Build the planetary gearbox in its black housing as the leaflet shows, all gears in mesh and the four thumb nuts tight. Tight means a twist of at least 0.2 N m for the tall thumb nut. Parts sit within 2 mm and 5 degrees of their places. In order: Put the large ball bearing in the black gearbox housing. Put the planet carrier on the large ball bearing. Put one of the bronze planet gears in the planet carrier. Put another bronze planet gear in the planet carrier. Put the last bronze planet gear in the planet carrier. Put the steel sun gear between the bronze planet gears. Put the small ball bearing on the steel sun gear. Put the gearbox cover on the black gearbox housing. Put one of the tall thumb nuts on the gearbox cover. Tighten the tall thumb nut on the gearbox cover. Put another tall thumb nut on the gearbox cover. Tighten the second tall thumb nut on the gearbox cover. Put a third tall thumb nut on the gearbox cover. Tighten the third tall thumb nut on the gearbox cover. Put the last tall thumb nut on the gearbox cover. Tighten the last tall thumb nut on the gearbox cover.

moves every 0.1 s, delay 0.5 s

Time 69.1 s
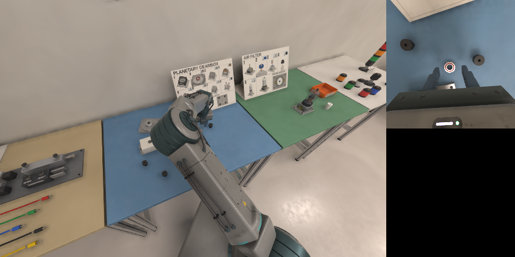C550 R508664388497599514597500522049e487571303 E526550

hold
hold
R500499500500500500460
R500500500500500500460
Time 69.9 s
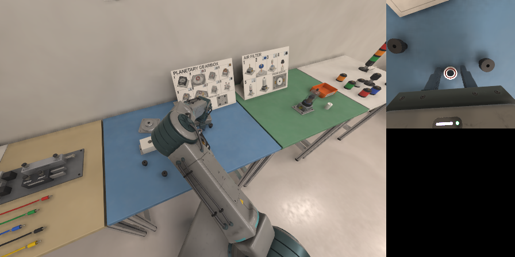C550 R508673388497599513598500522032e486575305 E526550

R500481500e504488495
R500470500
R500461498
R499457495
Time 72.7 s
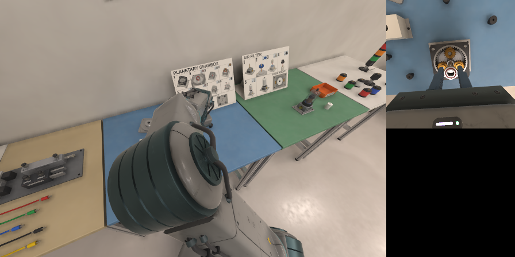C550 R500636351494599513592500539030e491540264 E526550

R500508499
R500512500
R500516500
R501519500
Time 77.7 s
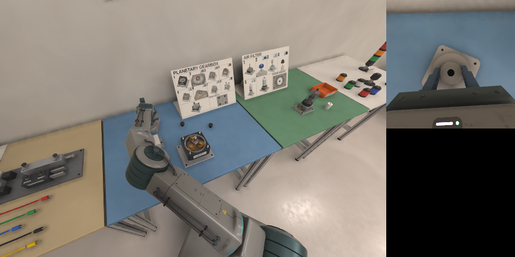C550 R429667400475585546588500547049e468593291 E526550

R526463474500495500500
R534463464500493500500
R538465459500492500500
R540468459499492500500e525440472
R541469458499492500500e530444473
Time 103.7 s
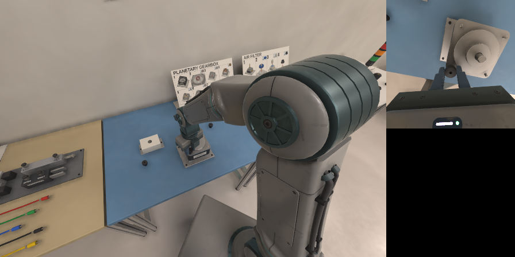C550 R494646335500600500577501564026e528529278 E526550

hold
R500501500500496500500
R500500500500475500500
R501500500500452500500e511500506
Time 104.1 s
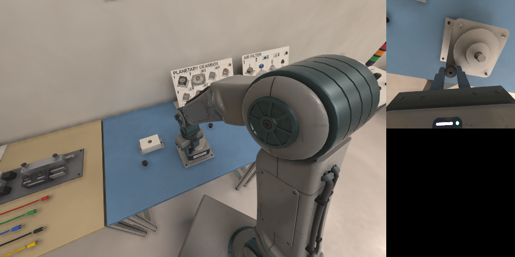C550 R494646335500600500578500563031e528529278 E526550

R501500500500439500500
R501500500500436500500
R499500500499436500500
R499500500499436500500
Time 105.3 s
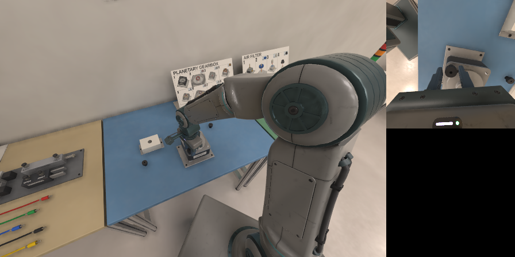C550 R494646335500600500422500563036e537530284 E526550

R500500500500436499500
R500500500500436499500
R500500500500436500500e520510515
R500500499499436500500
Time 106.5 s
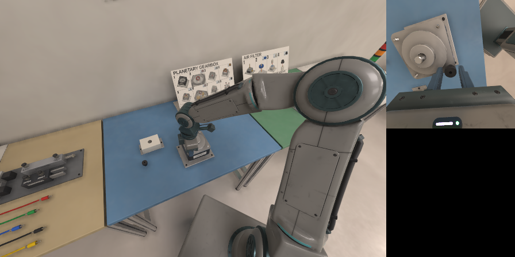C550 R494646335500600500543500410036e559540299 E526550

R500500500500436500500
R500500500500436500500
R500500500500436500500e516529518
R499501500500440499500
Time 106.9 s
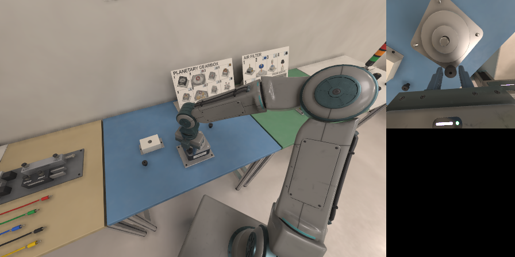C550 R494646335500600500594500466036e566546305 E526550

R500500500500461500500
hold
R500500500500498500500
hold
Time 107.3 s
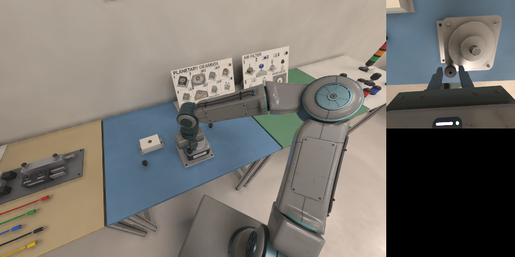C550 R494646335500600500585500553036e573556312 E526550

R500500500
R500499499500500500464
hold
R500500500
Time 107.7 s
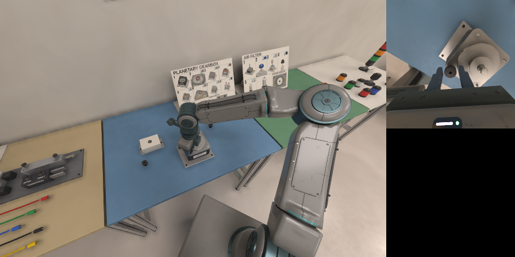C550 R494646335500600500543500590036e577563317 E526550

hold
R500500500500514500500
R500500500500537500500
R500500500500556500500e489478487
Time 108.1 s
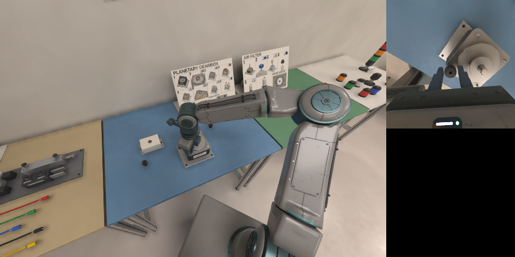C550 R494646335500600500543500590026e577563316 E526550

R500500500500563500500
R500500500500564500500
R500500500501564500500
R500500500501564500500
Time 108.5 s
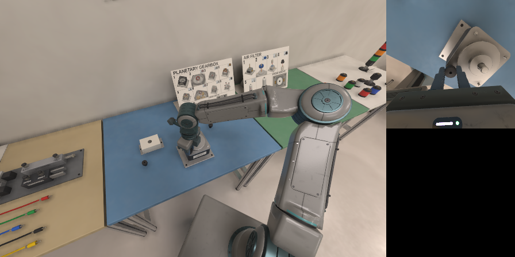C550 R494646335500600500554500584025e576563316 E526550

R501500500501564500500e481477482
R501500500500564500500
R501500500500564500500
R500500500500564500500
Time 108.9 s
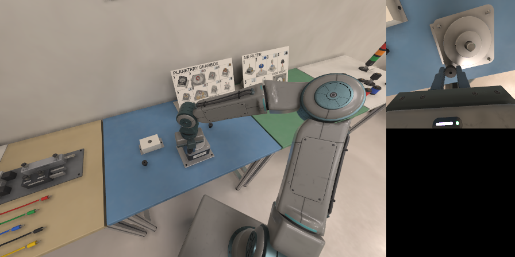C550 R494646335500600499599500513025e571553310 E526550

R500500500501564500500
R500500500501564500500
R500500500500564500500
R501500500500564500500
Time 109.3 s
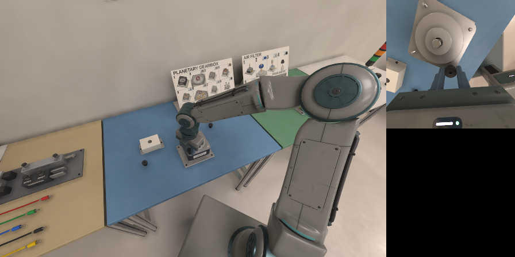C550 R494647335500600500572500431025e563543303 E526550

R501500500501564500500e483492487
R501500500501564500500
R501500500501564500500
R501500500500564500500
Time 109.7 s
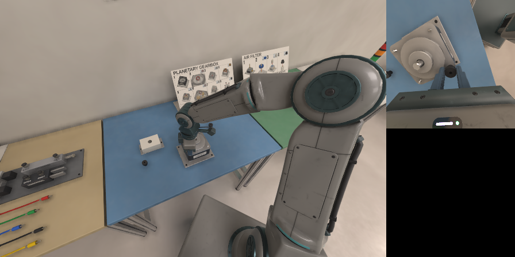C550 R494647335500600500491500400025e554536295 E526550

R501500500500564500500
R501500500500564500500
R501500500500564500500
R501500500500564500500
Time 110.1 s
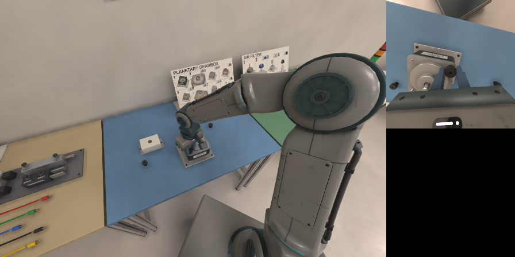C550 R494647335500600500417500445025e547533290 E526550

R501500500500564500500
R501500500500564500500
R501500500500564500500
R501500499501564500500
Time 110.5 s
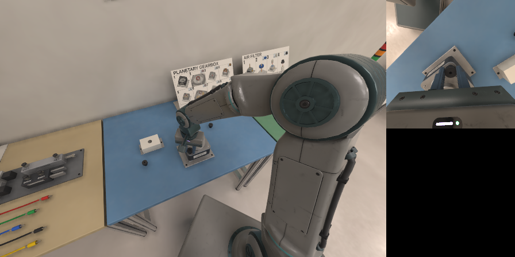C550 R494647335500600500405500531025e540531286 E526550

R501500499501564499500
R501500499500564500500e492499495
R501500499500564500500
R501500499500551500500
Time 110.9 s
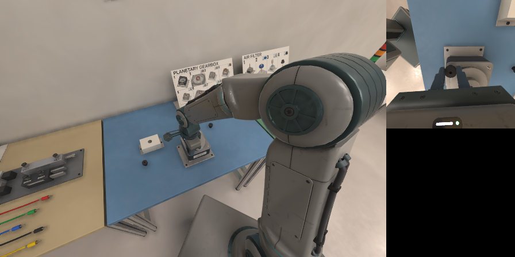C550 R494647335499600500464500593025e535530282 E526550

R501500499500527499500
hold
hold
hold
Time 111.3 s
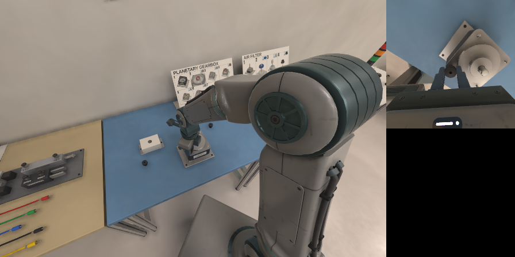C550 R494647335499600500551500586025e530529280 E526550

R501500499500499500511
hold
hold
hold
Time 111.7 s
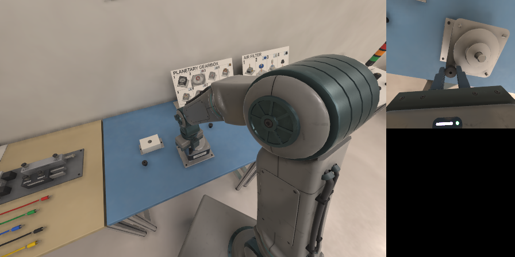C550 R494647335500600500578500563025e528529279 E526550

R500500500500486499500
R500500500500463499500
R501500500500444500500
R500500500500437500500
R500499500500436500500
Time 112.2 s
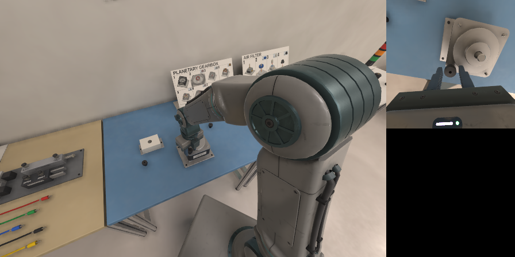C550 R494647335499600500577501563036e528529279 E526550

R500500500499435500500
R500500500499435500500
R500500500500436500500e514502509
R500500500500436500500
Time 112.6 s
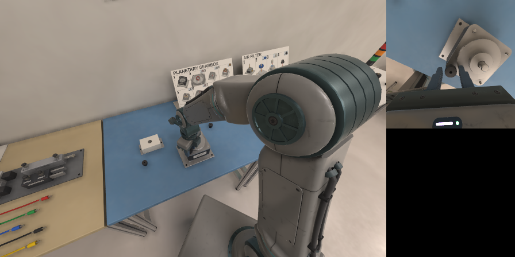C550 R495647335500600500533500594036e531529280 E526550

R501500500500436499500
R500500500499436499500
R500500500499436500500
R500500500499436500500
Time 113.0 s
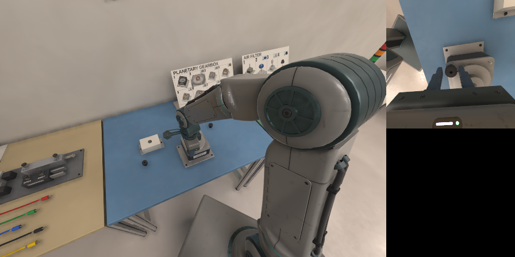C550 R494647335500600500456500590036e534530282 E526550

R501500500500436500500e517505511
R500500500500436500500
R501500500500436500500
R500500500500436500500
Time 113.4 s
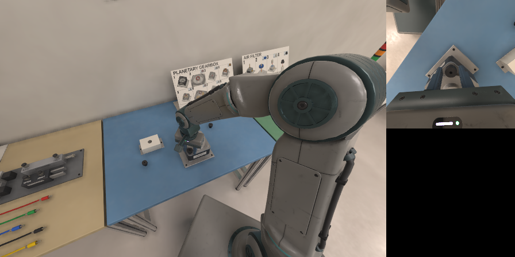C550 R494647335500600500402500522036e540531286 E526550

R499500500500436499500
R500500500500436499500e521513517
R500500500499436500500
R501500500499436500500
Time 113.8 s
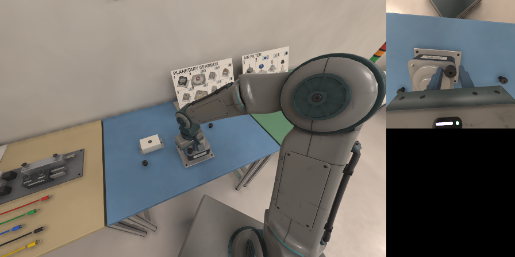C550 R495647335500600500422500438036e546533290 E526550

R500500500500436500500
R499501500500436500500
R500501500500436500500
R500500500500436500500e522525520
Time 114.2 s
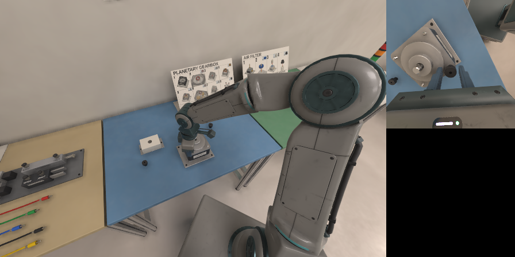C550 R494647335500600500500500400036e554536295 E526550

R500500500500436499500
R500500500500436499500
R500500500500436500500
R500500500500449500500
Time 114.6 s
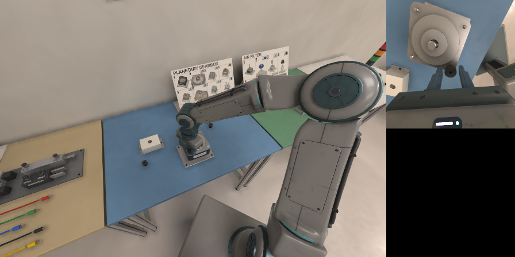C550 R494647335500600500585500447036e565545304 E526550

R501500500500473500500e508514509
hold
hold
hold
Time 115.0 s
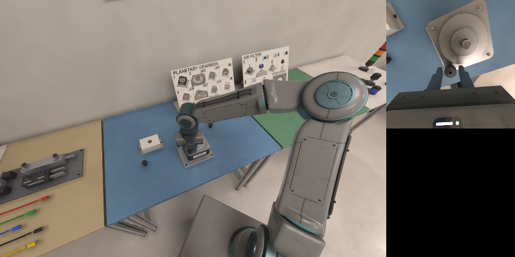C550 R494647335500600500597500522036e571552310 E526550

R499500500500500500464
hold
R500500500
hold
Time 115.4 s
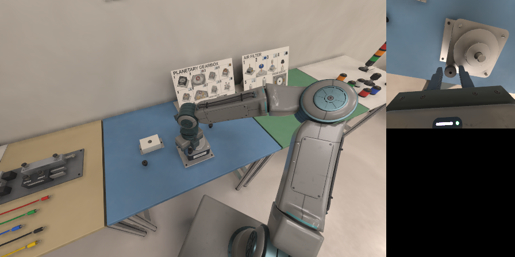C550 R494647335500600500577500564036e575559314 E526550

R500500500500504500500
R500500500500524500500
R500500500500547500500
R500500500500560500500
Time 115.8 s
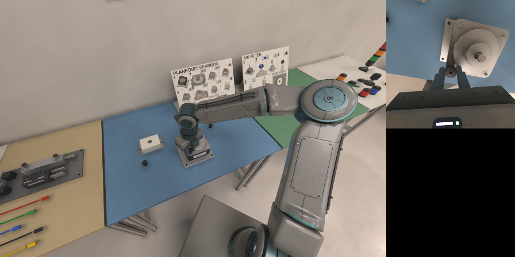C550 R494647335500600500577500564025e575559314 E526550

R500500500500562500500
R500500500500562500500
R500500500501562500500e481479482
R500500500501563500500
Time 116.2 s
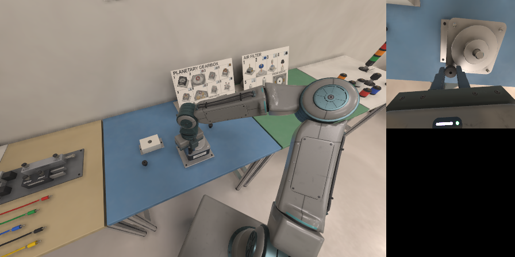C550 R494647335500600500589500546025e574557313 E526550

R500500500501563500500
R500500500500562500500
R500500500500562500500
R500500500501562500500
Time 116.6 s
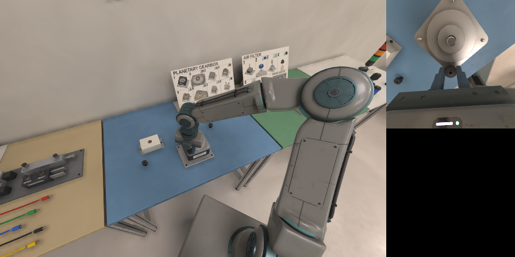C550 R494647335500600500593500462025e566547306 E526550

R500500500501563500500
R500500500501562500500
R501500500501562500500
R501500500501562500500e485493489
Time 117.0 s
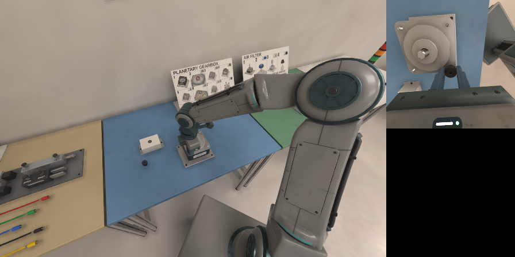C550 R494647335500600500520500402025e556538297 E526550

R501500500501563500500
R501500500501563500500
R501500500501562500500
R501500500501562500500
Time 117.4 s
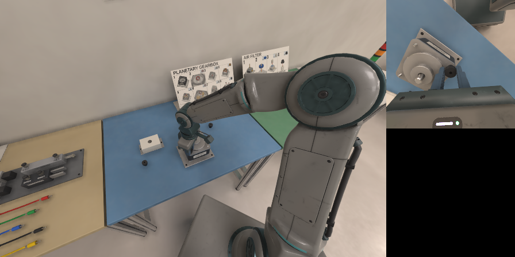C550 R494647335500600499447500415025e549534292 E526550

R501500500500562500500
R501500500500563500500
R501500500500563500500
R501500500500562500500
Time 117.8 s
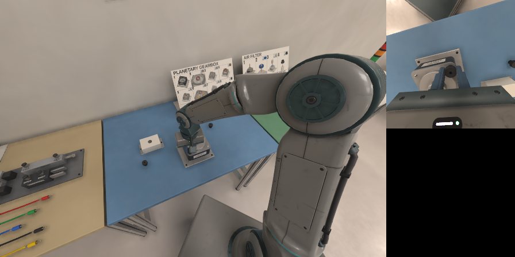C550 R494647335500600500400500498025e541531287 E526550

R501500500500559500500
R501500500500546500500
R501500499500530500500
R501500499500515499500
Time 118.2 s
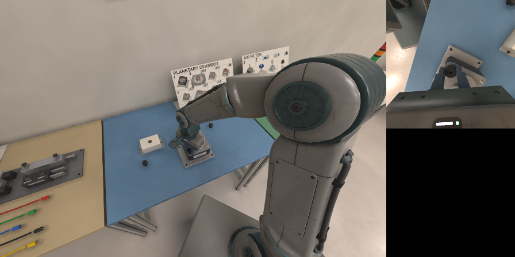C550 R494647335500600500426500568025e537530284 E526550

hold
hold
hold
R501500500500512500500
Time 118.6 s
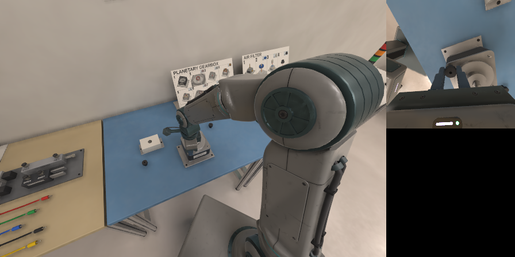C550 R494647335499600500489500599025e533529282 E526550

R501500500500524500500
R501500499500532500500
R501500499500533500500
R500500500500533500500
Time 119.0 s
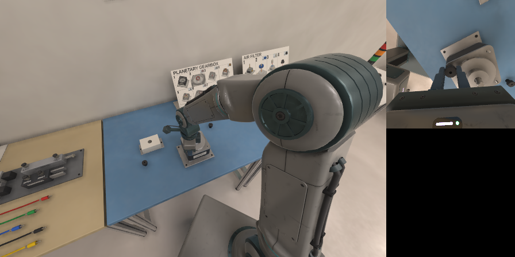C550 R494647335500600500497500600025e532529281 E526550

R500500500501530500500e498500499
R500500500501520500500
hold
R500500500500502500500
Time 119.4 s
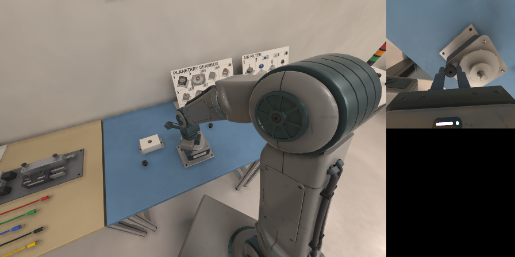C550 R494647335500600500528500596026e531529280 E526550

hold
hold
hold
hold
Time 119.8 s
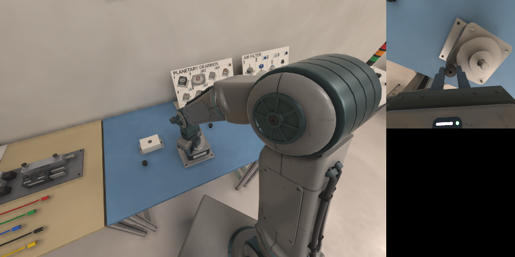C550 R494647335500600500559500581025e530529280 E526550

hold
R499500500
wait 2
R499500500500500500510
hold
R500500500
hold
R500494501500499500500
R500483502500497500500
